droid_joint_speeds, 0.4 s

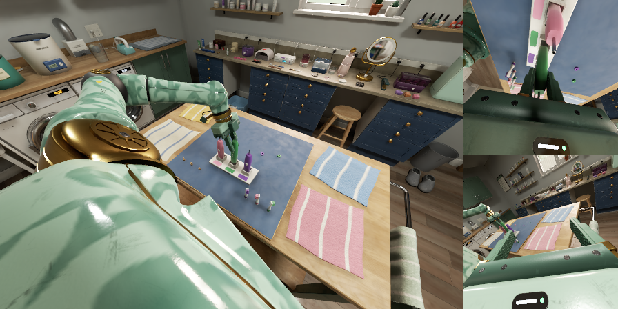R joints -35 26 40 126 -76 69 -81, 311 -328 247, 70 71 -4, 69 -69 -22, 110. L joints 46 84 -58 108 121 -76 -35, 379 390 153, 9 -36 -93, 96 27 -1, 23. Torso joints 426. Base. Camera 89 60 601, 43 50 -75, 76 -65 0

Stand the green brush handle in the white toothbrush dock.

[0.00, 0.00, 0.00, 0.00, 0.00, 0.00, 0.00, 0.00, -0.03, 0.03, -0.01, 0.02, -0.06, 0.10, -0.04, 1.00, 0.000, 0.000, 0.000, 0.000]
